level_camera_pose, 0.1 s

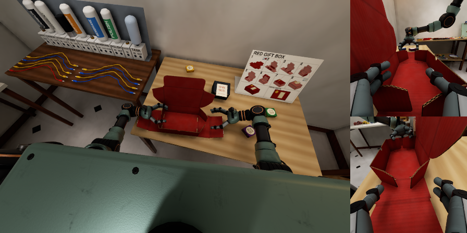R 242 666 333, -85 51 13, 17 4 98, 105, tips 0 -61 146, 12 60 147, -12 61 147. L -66 651 359, 99 6 -8, -9 11 -99, 73, tips 0 45 145, 12 -46 147, -12 -45 147. Base. Camera 739, 0 88 47, 100 0 0
R560667333415551513517504598105t500500500i500500500m500500500 L484663340599506492491511401073t500500500i500500500m500500500 B500500500

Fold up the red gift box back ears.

R559670334413548505506500600105m500500499 L483666339600505492491506401078t500502500m500498500
